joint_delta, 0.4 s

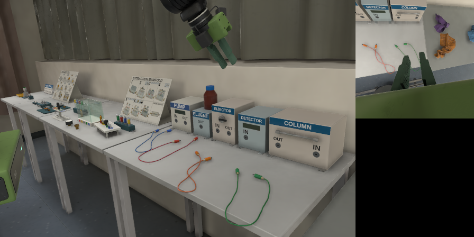R joints 11 23 124 -45 0 5, 776 -144 403, 54 -11 -84, 37 -86 35, 23. Torso joints 816. Base. Camera 306 -784 489, 40 87 -28, 90 -43 -8

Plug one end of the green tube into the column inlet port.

R514562438310398578500 B500500500
